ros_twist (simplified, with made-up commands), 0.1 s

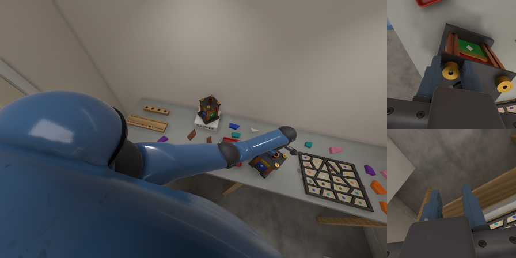R 273 -722 221, 0 0 -100, 13 99 0, 32. L 564 -168 173, -1 0 -100, 98 -22 -1, 31. Base. Camera 91 36 891, 48 28 -83, 51 -86 0

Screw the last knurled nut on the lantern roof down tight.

right_twist: {linear: {x: 0.000, y: 0.000, z: 0.000}, angular: {x: 0.00, y: 0.00, z: 0.00}}
right_gripper: {position: 0.032}
left_twist: {linear: {x: 0.003, y: -0.007, z: 0.000}, angular: {x: 0.00, y: 0.01, z: 1.78}}
left_gripper: {position: 0.000}
cmd_vel: {linear: {x: 0.000, y: 0.000}, angular: {z: 0.00}}
